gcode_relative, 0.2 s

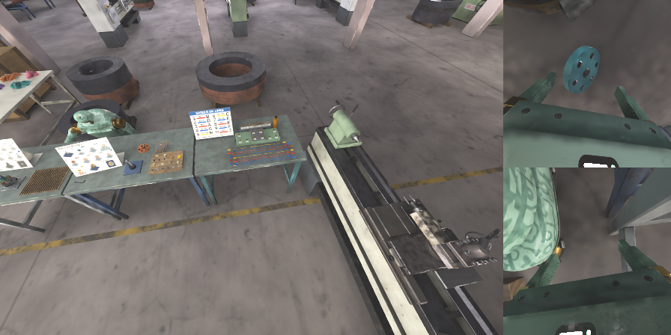R 309 -191 351, -4 41 -91, 100 9 0, 110. L 227 299 117, -6 23 -97, -24 94 24, 110. Base. Camera 2043 1547 2230, -56 8 -82, 17 98 -2

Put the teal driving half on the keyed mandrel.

T2 G91 G1 X0.4 Y-0.2 Z-9.0
